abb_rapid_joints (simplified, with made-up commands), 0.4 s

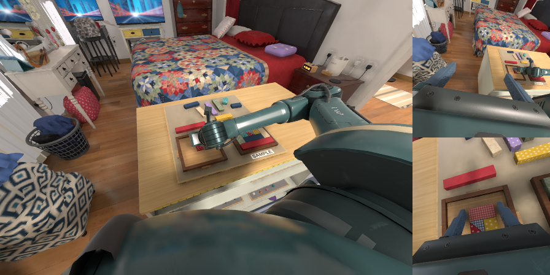R joints 74 56 -97 130 -152 82 95, 457 -221 840, 65 -14 -75, -21 -98 0, 69. L joints 32 77 62 142 -59 105 42, 223 295 1209, 85 -29 -45, -33 -94 -1, 110. Torso joints 329. Base. Head -30 46. Camera 99 -40 1258, 60 -35 -72, -50 -87 0
T_ROB_R: MoveAbsJ [74.5,55.9,-97.0,130.0,-152.0,81.8,95.0], v10, fine, tool0;
T_ROB_R: g_MoveTo 69.0;
T_ROB_L: MoveAbsJ [31.8,76.9,62.5,142.4,-59.4,105.0,42.3], v10, fine, tool0;
T_ROB_L: g_MoveTo 110.0;
Set_torso [328.8];
Set_base [0.0,0.0,0.0];
Set_head [-29.9,45.9];

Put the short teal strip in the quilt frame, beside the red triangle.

T_ROB_R: MoveAbsJ [78.1,60.0,-93.4,125.0,-145.2,79.2,89.4], v200, fine, tool0;
T_ROB_R: g_MoveTo 46.0;
T_ROB_L: MoveAbsJ [31.8,76.4,62.6,142.7,-59.4,105.2,42.4], v10, fine, tool0;
Set_torso [330.7];
Set_base [-0.1,-0.1,0.0];
Set_head [-29.8,45.8];
